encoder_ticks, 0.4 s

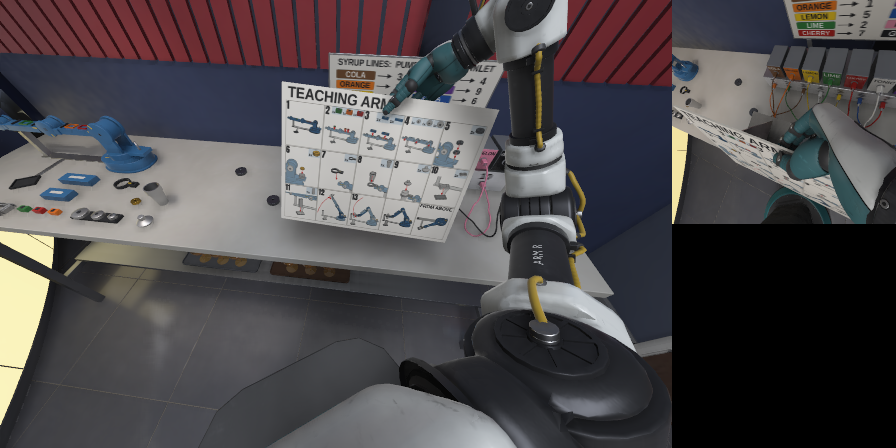R joints 54 60 111 92 -107 85, 452 -328 409, 1 78 -62, 83 -35 -44, 0, tips 15 39 124, 19 51 125, 5 51 126, -12 51 120, -28 48 108. Torso joints 353. Base. Head -25 48. Camera 78 -38 600, 58 -28 -76, -42 -91 1
2660,2727,3309,3090,828,3020,0,15,39,124,19,51,125,5,51,126,-12,51,120,-28,48,108,353,0,0,2048,1764,2594

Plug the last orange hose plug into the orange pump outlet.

2661,2727,3307,3092,827,3020,0,19,72,107,20,34,116,5,41,120,-12,50,119,-28,48,108,353,-13,2,2087,1764,2594
